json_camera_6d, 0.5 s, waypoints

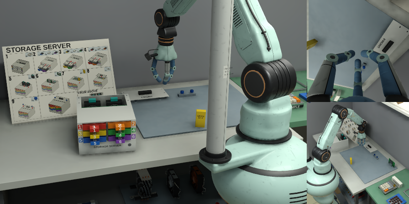R 42 -91 1663, -4 90 43, -20 -43 88, 18, tips 0 -17 147, 15 9 147, -15 9 147. Base. Camera 763, 2 -90 -43
{"arm": {"position": [0.042, -0.091, 1.663], "rotation": [-0.979, 0.055, -0.198, -0.202, -0.425, 0.882], "gripper": 0.018, "thumb": [0.000, -0.017, 0.147], "index": [0.015, 0.009, 0.147], "middle": [-0.015, 0.009, 0.147]}, "base": [0.000, 0.000, 0.000]}

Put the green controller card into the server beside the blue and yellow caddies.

{"arm": {"position": [0.185, -0.125, 1.781], "rotation": [-0.972, 0.074, -0.224, -0.233, -0.425, 0.874], "gripper": 0.018, "thumb": [0.000, -0.017, 0.146], "index": [0.015, 0.009, 0.147], "middle": [-0.015, 0.009, 0.147]}, "base": [0.000, 0.000, 0.000]}
